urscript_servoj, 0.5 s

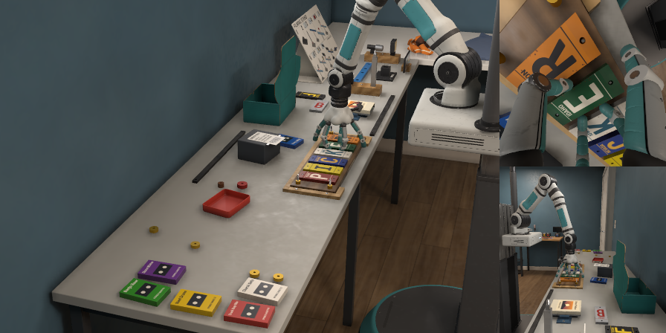R joints 21 38 122 0 20 -111, 455 -150 35, 0 0 -100, 0 100 0, 59, tips 0 -38 146, 89 -29 145, 22 29 146, -22 30 146, -89 -29 145. Torso joints 733. Base. Camera -82 2262 1078, 31 -85 -42, -94 -34 -1
servoj([0.3654, 0.6617, 2.1344, 0.0018, 0.3425, -1.9332])
rq_move(161)
set_thumb([0.000, -0.038, 0.146])
set_index([0.089, -0.029, 0.145])
set_middle([0.022, 0.029, 0.146])
set_ring([-0.022, 0.030, 0.146])
set_little([-0.089, -0.029, 0.145])
set_torso([0.733])
set_base([0.000, 0.000, 0.0000])

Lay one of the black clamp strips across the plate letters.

servoj([0.3900, 0.5117, 2.1638, -0.0035, 0.4618, -1.9532])
rq_move(157)
set_index([0.105, -0.034, 0.136])
set_middle([0.023, 0.030, 0.146])
set_ring([-0.022, 0.031, 0.146])
set_little([-0.106, -0.034, 0.136])
